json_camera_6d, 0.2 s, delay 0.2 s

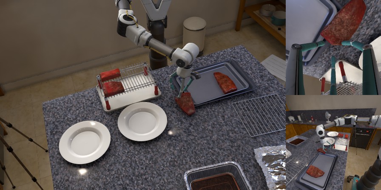R 207 -20 1648, -9 66 75, -90 26 -34, 64, tips 0 -38 199, 33 19 199, -33 19 199. Base. Camera 1258, -7 -68 -73
{"arm": {"position": [0.207, -0.020, 1.648], "rotation": [0.417, 0.705, -0.573, -0.904, 0.261, -0.338], "gripper": 0.064, "thumb": [0.000, -0.038, 0.199], "index": [0.033, 0.019, 0.199], "middle": [-0.033, 0.019, 0.199]}, "base": [0.000, 0.000, 0.000]}

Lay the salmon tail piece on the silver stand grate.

{"arm": {"position": [0.207, -0.017, 1.652], "rotation": [0.416, 0.706, -0.573, -0.903, 0.249, -0.349], "gripper": 0.064, "thumb": [0.000, -0.038, 0.199], "index": [0.034, 0.019, 0.200], "middle": [-0.034, 0.019, 0.199]}, "base": [0.000, 0.000, 0.000]}
